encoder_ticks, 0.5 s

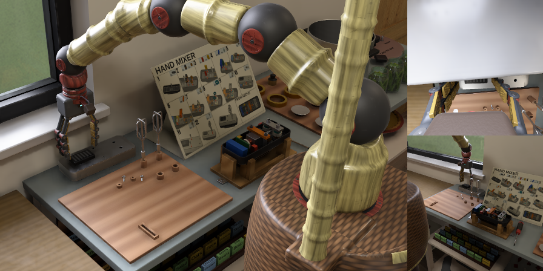R joints -5 64 20 46 0 51 12, 812 68 85, 0 0 -100, -12 -99 0, 86. Torso joints 377. Base. Camera -334 888 1038, 53 -64 -55, -75 -66 5
1992,2771,2270,2566,2045,2626,2185,86,377,0,0,2048

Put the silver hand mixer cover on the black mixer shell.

1994,2772,2270,2565,2045,2625,2183,86,377,0,0,2048
